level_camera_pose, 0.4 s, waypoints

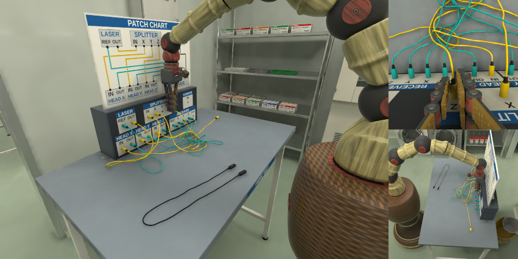R -106 274 885, -4 100 4, -60 1 -80, 11. Base. Camera 418, -1 40 92, 100 2 0
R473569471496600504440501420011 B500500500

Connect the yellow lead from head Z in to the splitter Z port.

R474568471496600503439501420024
